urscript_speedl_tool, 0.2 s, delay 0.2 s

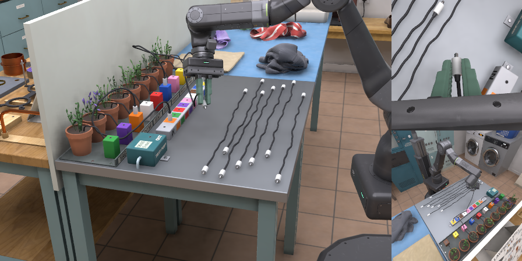R 10 529 1303, 0 85 -52, -93 -19 -31, 12. Base. Camera 640, -1 43 90, 100 3 0

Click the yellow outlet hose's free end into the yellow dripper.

speedl(in_tool([-0.162, -0.081, -0.157, 0.03, -0.49, -0.49]), a=5)
rq_move(255)
set_base([0.000, 0.000, 0.00])
